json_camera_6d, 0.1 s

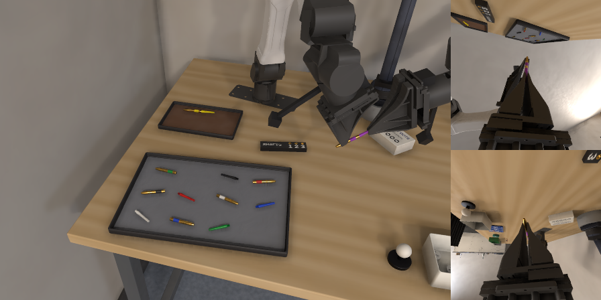R 232 -20 769, 56 66 50, -11 -54 84, 5. L 294 -40 764, -94 32 9, 13 62 -78, 3. Camera 1398, 0 -77 -64
{"right": {"position": [0.232, -0.020, 0.769], "rotation": [-0.818, 0.528, 0.228, -0.114, -0.538, 0.835], "gripper": 0.005}, "left": {"position": [0.294, -0.040, 0.764], "rotation": [0.302, 0.720, 0.625, 0.134, 0.617, -0.775], "gripper": 0.003}}

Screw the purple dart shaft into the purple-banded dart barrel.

{"right": {"position": [0.232, -0.020, 0.769], "rotation": [-0.818, 0.528, 0.228, -0.114, -0.538, 0.835], "gripper": 0.001}, "left": {"position": [0.294, -0.039, 0.763], "rotation": [0.305, 0.919, 0.248, -0.095, 0.289, -0.953], "gripper": 0.001}}
